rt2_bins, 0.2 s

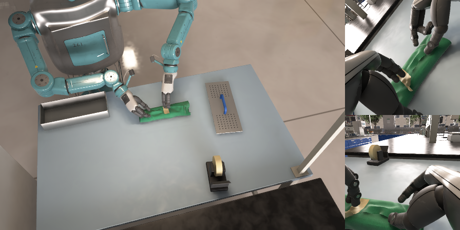R 598 151 862, 32 64 -70, 94 -28 17, 13, tips 15 27 124, 15 67 125, 7 44 74. L 567 257 872, 0 0 -100, -89 45 0, 72, tips 15 -3 124, 22 -90 126, 4 -91 126. Base. Camera 1350 -39 1935, -53 22 -82, 39 92 -1

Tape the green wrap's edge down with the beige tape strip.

0 128 128 128 128 128 128 219 128 128 128 128 128 128 128 128 128 126 131 125 128 128 128 62 128 128 128 128 128 128 128 128 128 128 128 128
